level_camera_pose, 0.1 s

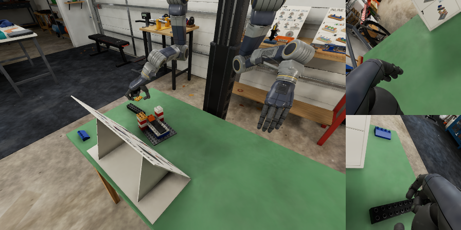R -189 484 716, 1 100 -5, -99 1 -11, 29, tips 16 16 107, 16 78 107, 6 43 74, -10 40 65, -21 39 59. L 332 398 462, 0 100 0, 56 0 83, 96, tips 15 12 123, 21 -106 124, 4 -106 125, -13 -107 122, -28 -104 102. Base. Camera 563, -1 63 77, 100 2 0
R453621429501600495401501489029t500500500i500500500m500500500r500500500l500500500 L583600365500600500556500583096t500500500i500500500m500500500r500500500l500500500 B500500500

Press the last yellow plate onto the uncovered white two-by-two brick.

R449625443500600498401501516029i501500500
